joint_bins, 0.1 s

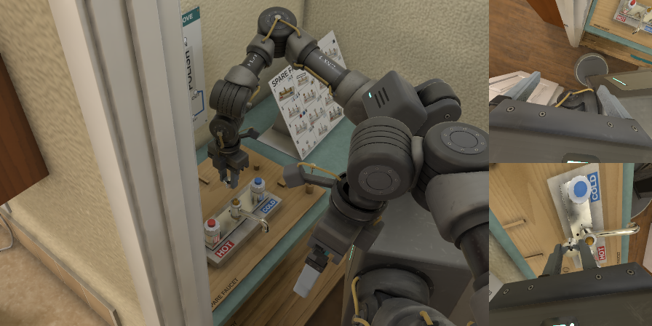R joints 110 35 -115 119 -71 8 -69, 465 -246 165, 0 0 -100, -87 49 0, 31. L joints 14 143 67 131 -71 78 160, 196 244 554, 21 2 -98, -36 -93 -10, 110. Torso joints 754. Base. Camera 217 658 1129, 16 -70 -69, -98 -21 0

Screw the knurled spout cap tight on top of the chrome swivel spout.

126 125 129 133 129 125 136 52 128 128 128 128 128 128 128 255 128 128 128 128
